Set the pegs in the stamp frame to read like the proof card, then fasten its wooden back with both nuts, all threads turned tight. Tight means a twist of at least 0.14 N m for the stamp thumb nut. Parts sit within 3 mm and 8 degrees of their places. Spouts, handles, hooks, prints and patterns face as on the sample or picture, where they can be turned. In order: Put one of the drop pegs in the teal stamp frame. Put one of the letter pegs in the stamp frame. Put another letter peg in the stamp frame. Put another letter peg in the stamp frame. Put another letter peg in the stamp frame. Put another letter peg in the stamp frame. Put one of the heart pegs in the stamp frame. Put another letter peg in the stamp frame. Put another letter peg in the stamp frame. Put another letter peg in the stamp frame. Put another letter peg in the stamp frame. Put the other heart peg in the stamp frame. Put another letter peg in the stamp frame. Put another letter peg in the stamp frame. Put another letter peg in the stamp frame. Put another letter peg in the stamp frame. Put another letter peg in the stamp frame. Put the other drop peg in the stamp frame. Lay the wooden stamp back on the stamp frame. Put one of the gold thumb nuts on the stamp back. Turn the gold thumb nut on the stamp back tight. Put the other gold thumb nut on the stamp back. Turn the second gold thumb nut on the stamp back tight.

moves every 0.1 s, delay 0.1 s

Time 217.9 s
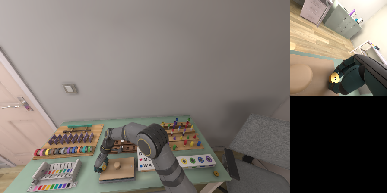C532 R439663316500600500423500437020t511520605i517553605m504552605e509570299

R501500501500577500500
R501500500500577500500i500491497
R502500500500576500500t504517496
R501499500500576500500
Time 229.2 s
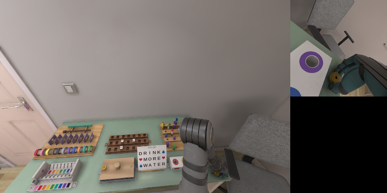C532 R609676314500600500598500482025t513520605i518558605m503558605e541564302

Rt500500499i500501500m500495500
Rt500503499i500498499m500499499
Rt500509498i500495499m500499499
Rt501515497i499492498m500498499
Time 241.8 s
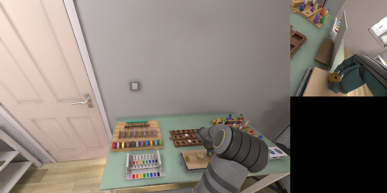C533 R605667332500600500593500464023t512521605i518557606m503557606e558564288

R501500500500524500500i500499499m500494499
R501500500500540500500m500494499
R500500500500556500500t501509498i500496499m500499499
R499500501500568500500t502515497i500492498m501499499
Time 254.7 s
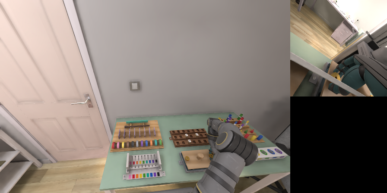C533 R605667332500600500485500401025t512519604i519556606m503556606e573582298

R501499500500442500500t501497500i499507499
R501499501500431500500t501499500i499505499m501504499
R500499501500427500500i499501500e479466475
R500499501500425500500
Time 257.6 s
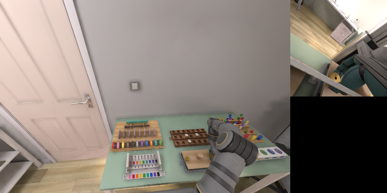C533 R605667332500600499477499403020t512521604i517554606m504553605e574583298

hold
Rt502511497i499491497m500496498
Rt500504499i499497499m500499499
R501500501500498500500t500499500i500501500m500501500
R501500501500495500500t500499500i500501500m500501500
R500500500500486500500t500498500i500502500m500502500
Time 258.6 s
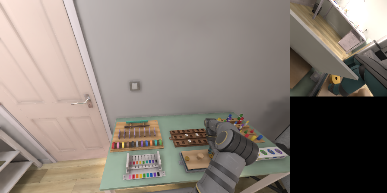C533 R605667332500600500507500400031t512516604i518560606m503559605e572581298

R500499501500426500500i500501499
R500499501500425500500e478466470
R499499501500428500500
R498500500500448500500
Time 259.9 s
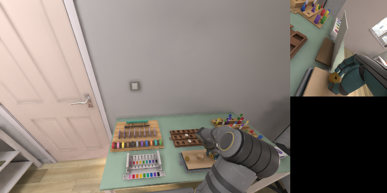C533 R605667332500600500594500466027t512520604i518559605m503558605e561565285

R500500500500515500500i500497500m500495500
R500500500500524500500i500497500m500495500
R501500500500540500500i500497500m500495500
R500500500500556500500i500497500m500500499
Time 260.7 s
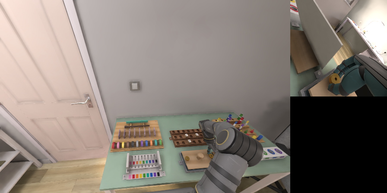C533 R606667331500600500522500402024t512518604i518554605m503555605e570577296

R498500501500552501500t502513498i500494498m500495499
R499500501500530501500t502515496i499491497m500494498
Rt501513497
R499500500500503500500t501513497i499490498m501493498
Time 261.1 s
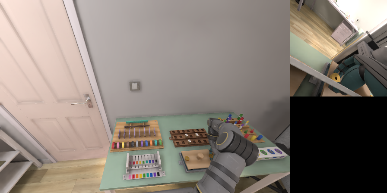C533 R605667332500600500478500403020t513522604i518554605m503554605e574583298

hold
Ri500490497
R500500501
Rt500507499i499496499m500497499
Rt500501500i499500500m499500500
R500500501500498500500t500499500i500501500m500501500
R500500501500496500500t500499500i500502500m500502500
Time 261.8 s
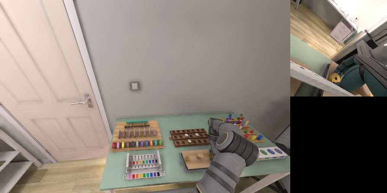C533 R605667332500600500476500403022t513520605i518555606m503555606e574583298

R500500501500490500500t500498500i500502500m500502500
R500500500500481500500t500497500i500503500m500503500
R500500500500466500500t500495500i500508500m500507500
R500500500500449500500t500497500i500506500
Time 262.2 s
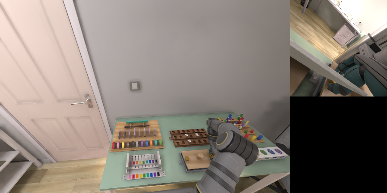C533 R605667332500600500488500401027t513518605i518557606m503558606e574582298

R500500501500436500500t500499500m500504500
R500499501500428500500
R500499501500425499500
R499499501500424500500
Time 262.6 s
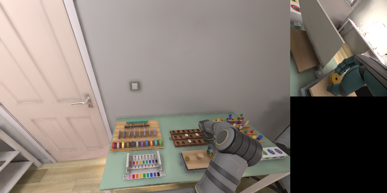C533 R606667332500600500561500421034t513516605i518563606m503563606e566572293

R498499500500437500500
R498500500499459500500
hold
hold
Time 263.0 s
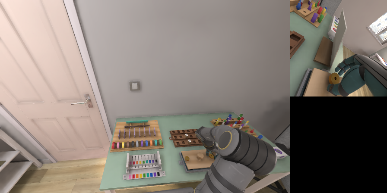C533 R605667332500600500593500464034t513516605i518563606m503563606e561565287

hold
hold
R500499500501501500500t500504500i500496500m500496500
R500499500501502500500t500506500i500494500m500494500
R500499500500505500500t500506500i500494500m500494500
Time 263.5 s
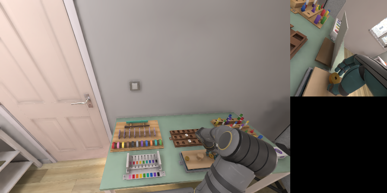C533 R605667332500600500594500466028t513519605i518560606m504560606e560565286

R500500501500508500500t500505500i500494500m500494500e506504502
R500500501500515500500t500499500i500494500m500494500
R501500500500524500500i500496500m500494500
R500500500500540500500i500499499m500493499
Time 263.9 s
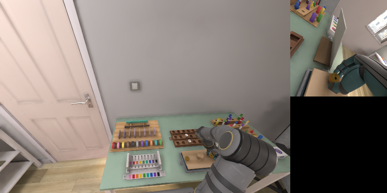C533 R605667332500600500590500457023t512519605i518555606m504554606e562566287

R500500500500556500500t501507499i499496499m500499499
R499501501500568500500t502514497i499493498m500498498
R499501501500573500500t502519495i499490497m500496497
R499500500500575501500i500490497
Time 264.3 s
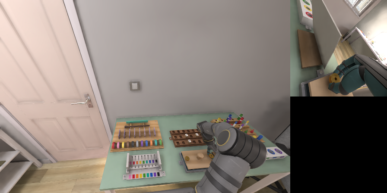C533 R606667332500600501551500414020t512520605i518553606m503553606e567572293

R499500500500572501500m500494498
R499500500499553501500t503516496
hold
R500500501499512500500
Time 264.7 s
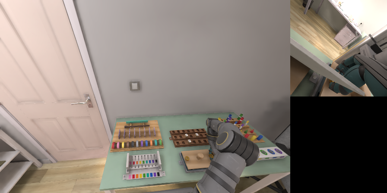C533 R605667331500600500479500402019t512521604i519553606m503553606e574583298

hold
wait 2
Rt501508499i499494499m501497499
R500500500501499500500t500499500i500499500m500499500
R500500500501498500500i500501500m500501500
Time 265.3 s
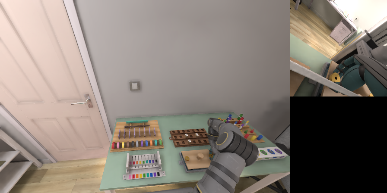C533 R605667332500600499476499403019t512521604i519554606m503553606e575584298

R500500500500495500500t500499500i500501500m500502500
R500500501500486500500t500499500i500502500m500502500
R500500501500474500500t500498500i500503500m500503500
R500500501500457500500t501494499i500508499m500508499
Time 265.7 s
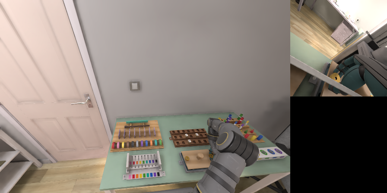C533 R605667332500600500481500402024t511519605i519556606m503555606e574583298

R500499501500442500500t501495499i499506499
R500499501500431500500t501499500
R500499500500426500500
R500499500500425500500
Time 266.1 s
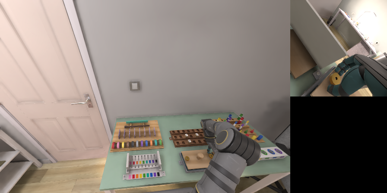C533 R605667332500600500534500406035t512515604i518562605m503562605e569576295

R499499500500428500500m501500500
R498500500499448500500
R498500501499470500500
R499500501
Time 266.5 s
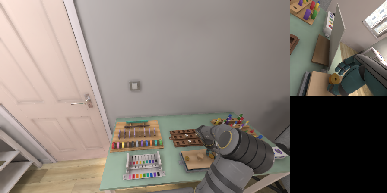C533 R606667332500600500590500457034t512516604i518562605m504563605e562566287

R500500501
hold
hold
Rt500505500i500496500m500495500
R500500500501502500500
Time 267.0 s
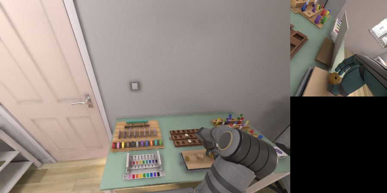C533 R605667332500600499594500467034t512516604i518562605m504563605e561565286

R500500500500505500500t500505500i500496500m500495500
R500500500500508500500t500501500i500496500m500495500
R501500500500515500500t500499500i500496500m500495500
R501500500500524500500i500496500m500495500
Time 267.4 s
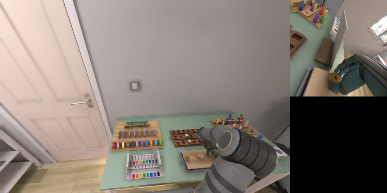C533 R605667332500600500593500463025t513520605i518558605m504557605e561565286

R501500500500540500500i500496500m500495500e516518516
R500500500500556500500i500495500m499500500
R499500501500568500500i500495500
R499500501500573500500t502508499i500498499m500498499
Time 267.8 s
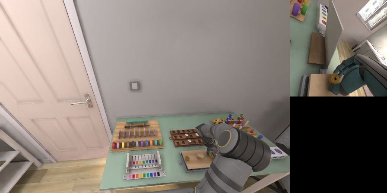C533 R606667332500600500574500432023t511517605i518554605m504553606e565570291

R498500501499575500500t502514497i499495498m500495498
R498500500499571500500t502517496i499492497m501494498
R498500500499552501500t502515496i499491497
R499500500i499490497m500493498
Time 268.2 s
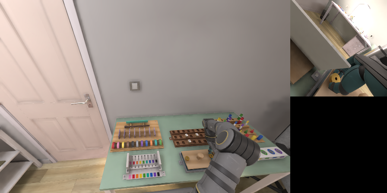C533 R605667331500600500493500400020t512521604i518553605m503553605e574582298

R499500501500512500500t502512497i499491497
Rt501510498i500493498m500494498
Ri500492497
Rt500512497i500491497
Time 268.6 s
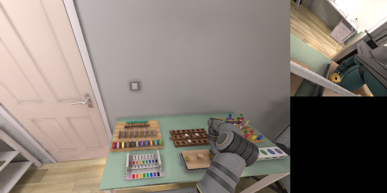C533 R605667332500600500476500403019t513521604i518553605m503553605e574583298

Rt500514497i499490497m501494498
Rt500507499i499495499m500497499
R500500501500498500500t500499500i499500500m499500500
Ri500501500m500501500
R500500501500496500500t500498500i500501500m500502500
R500500500500490500500t500498500i500502500m500502500
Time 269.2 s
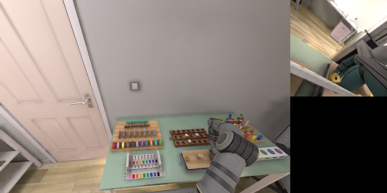C533 R605667332500600500477500403023t513520605i518555606m503554606e574583298

R500500500500480500500t500497500i500502500m500503500
R500500500501466500500t500496500i500508500m500508500
R500500500500449500500t500498500i500506500
R500499501500436500500m501504500
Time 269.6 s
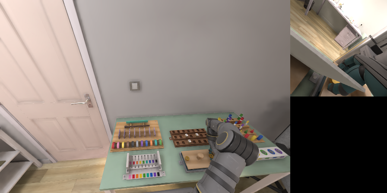C533 R605667331500600500493500400029t513517605i518558606m503558606e573581298

R500499501500428500500
R500499501500425500500
R500499501500425500500
R499499500499437500500
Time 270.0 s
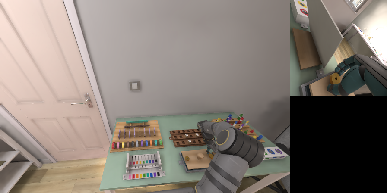C533 R606667332500600500561500421034t513516605i518562606m504562606e566572293

R498500500499459500500
hold
R499500501500493500500
hold
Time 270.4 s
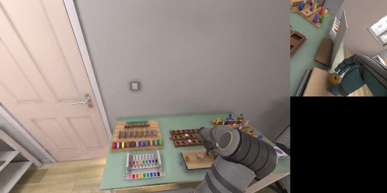C533 R605667332500600500594500466034t513516605i518562606m504562606e561565286

hold
R501500500500502500500t500504500i500496500m500496500
R501500500500503500500t500506500i500494500m500494500
R501500500500505500500t500506500i500494500m500494500
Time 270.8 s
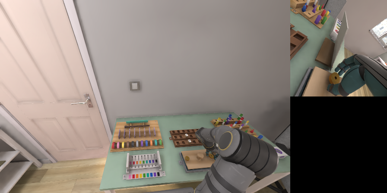C533 R605667332500600500594500466030t513518605i518560606m504560606e561565286

R500500500500508500500t500505500i500494500m500494500
R500500500500515500500t500499500i500494500m500494500
R500500500500524500500m500494500
R500500501500540500500i499499499m500493499
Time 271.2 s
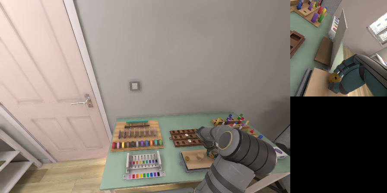C533 R606667332500600500590500457022t512519605i518555606m504553606e562566288

R500500501500556500500t501507499i499496499m500498499
R499500501500568500500t502514497i499493498m500498498e525532525
R499500501500573500500t502519495i500489497m500496497
R499500500500575500500m500494497
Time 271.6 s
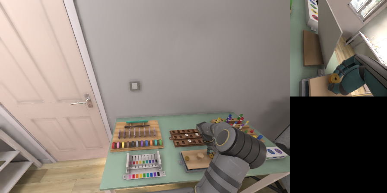C533 R606667332500600500551500414021t511520605i518553606m504553606e569575295

R499500500500572500500i499489496
R499500501500553500500t504516496
R500500501
R500500501500512500500
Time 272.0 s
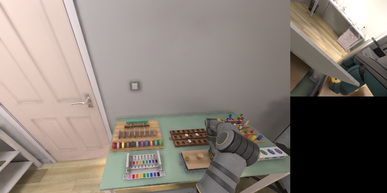C533 R605667331500600500483500402020t511521604i518553606m503553606e574583298

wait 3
Rt502508499i500494499m500497499
Rt501500500i500499500m500499500
R501500501500498500500t500499500i500501500m500501500
R501500501500495500500t500498500i500501500m500502500
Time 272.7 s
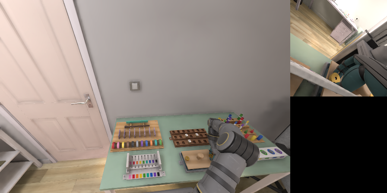C533 R605667332500600500477500403021t511520605i518554606m503553606e575583298

R500500501500486500500t500498500i500502500m500502500
R500500500500475500500t500497500i500502500m500503500
R500500500500457500500t501495500i500508499m500509499
R500499500500442500500t501498500i500507499m500507499
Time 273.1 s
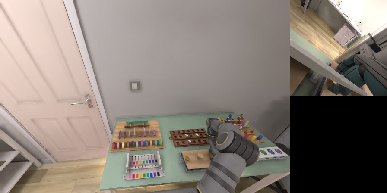C533 R605667332500600500488500401026t511518605i518557606m503556606e574582298

R500499501500431500500i500504500
R500499501499426500500
R500499501499425500500i500499500
R499499501499428500500
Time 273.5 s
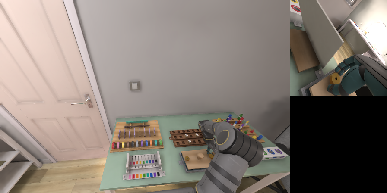C533 R606667332500600501553500415035t512516605i518563606m503563605e568573293

R498499500500447500500
R498500500
hold
R500500501500497500500
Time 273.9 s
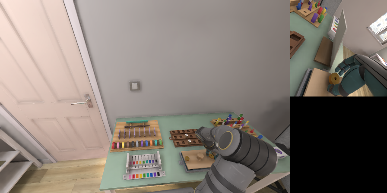C533 R605667332500600500593500464034t512516605i518562605m503563605e561565286

hold
R500500500
hold
R500500500500501500500t501505500i500495500m500495500
R500500500500502500500
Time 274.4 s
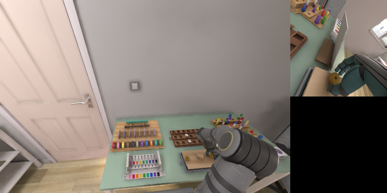C533 R605667332500600500594500467034t512516605i518562605m503563605e561565286

R500500500500504500500t500505500i500495500
R500500500500506500500t500505500i500495500m500495500
R501500500500511500500t500499500i500495500m500495500
R501500500500518500500i500499500m500495500
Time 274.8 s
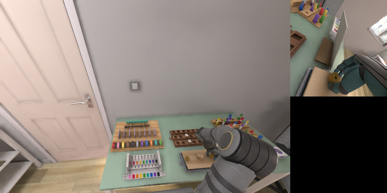C533 R605667332500600500593500463024t512520605i518556606m503556605e561565286

R500500500500526500500m500495500
R500500500500533500500m500495500
R499500500500538500500t501502500i500499500m500499500
R499500500500540500500t501509499i500494499m501498499
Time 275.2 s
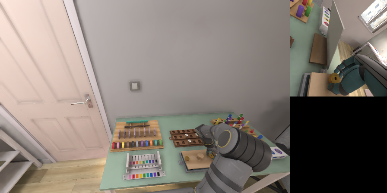C533 R606667332500600500579500439023t512518605i518555606m503552606e563568289

R499500500500534500500t501513497i500492498m501498498
R500500500500522500500t501511497
R500500500t502512497m500496498
Rt502513497i499492497m500495498
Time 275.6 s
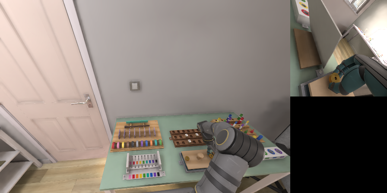C533 R605667331500600500554500416020t512520604i518554605m504553605e567573293

hold
hold
R499500500500522500500
R499500501500544500500
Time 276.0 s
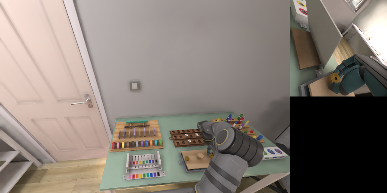C533 R605667331500600500552500415020t512520604i518553605m504552605e567573294

R499500501500563500500
R499500501500566501500
R499500501499549501500t503515496i499491497
R500500501499528501500t503517495i499489497m500494498
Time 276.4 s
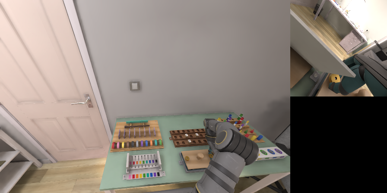C533 R605667331500600500493501400020t512521604i518554605m504552605e572580298

Rt503519495
R500499500500503500500t503516496
Rt502512497i499491497m500495498
hold
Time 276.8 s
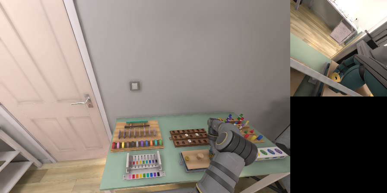C533 R605667331500600500477500403019t512521604i518554605m503552605e574583299

Rt501506499i500496499m500498499
Rt500501500i501500500m501500500
R500500501500499500500t500499500i500501500m500501500
R500500501500497500500i500502500m500502500
R500500501500491500500t500499500i500502500m500502500
R500500500500481500500t500498500i500503500m500503500
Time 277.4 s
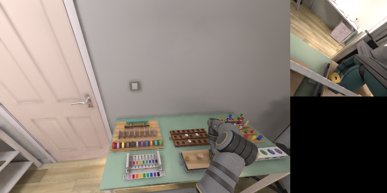C533 R605667332500600500477500403023t512519605i518556606m503554605e574583298

R500500500500466500500t500495500i500506500m500508500
R500500500500449500500t500497500
R500499500500436500500
R500499501500428500500
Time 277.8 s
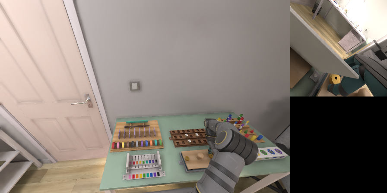C533 R605667331500600500507500400032t512516605i518561606m503561605e571580298

R500499501500425500500e478466472
R500499501500425500500
R499499500500437500500t501501500
R498499500500459500500
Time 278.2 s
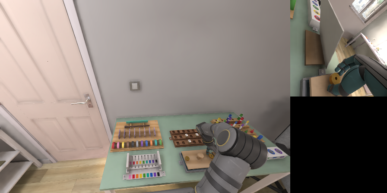C533 R606667332500600500576500435034t512516605i518562606m503562605e565569290

R498500500500480500500
hold
hold
hold
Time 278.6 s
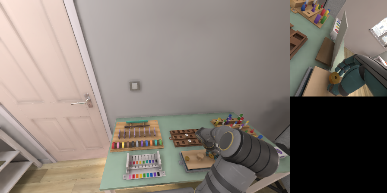C533 R605667332500600500594500466033t513516605i518562606m503562605e561565286

R501500500500501500500t500503500i499497500m500497500
R501500500500503500500t500505500i499494500m500495500
R501500501500505500500t500505500i500494500
R500500501500508500500t500504500i500494500m500495500
R500499501500515500500t500499500i500494500m500495500
